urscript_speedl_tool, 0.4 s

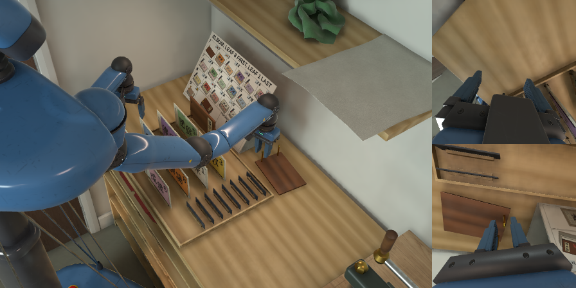R 182 1270 1205, 0 100 0, -78 0 62, 30. L -330 1270 1407, 0 100 0, 98 0 -21, 94. Base. Camera 2136, 1 72 70, 100 -1 0

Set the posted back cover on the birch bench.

speedl(in_tool([-0.001, 0.000, 0.075, 0.00, 0.00, 0.00]), a=5) # right
rq_move(175) # right
speedl(in_tool([0.000, 0.000, 0.000, 0.00, 0.00, 0.00]), a=5) # left
rq_move(0) # left
set_base([0.000, 0.000, 0.000])
